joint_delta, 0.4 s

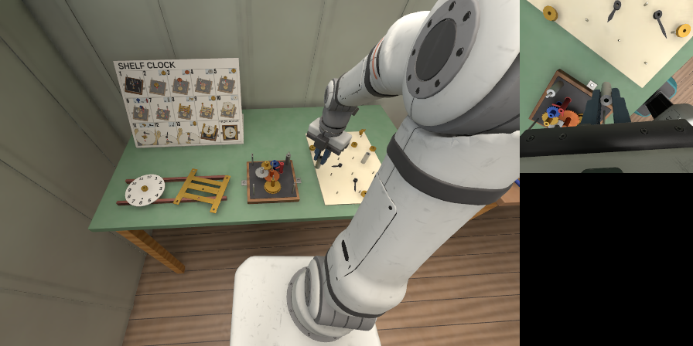R joints 6 5 126 0 48 39, 436 -41 126, 1 0 -100, -70 -71 0, 15. Torso joints 410. Camera -2 150 625, 60 0 -80, 0 -100 0

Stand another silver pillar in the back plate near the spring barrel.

R390415565504523607485
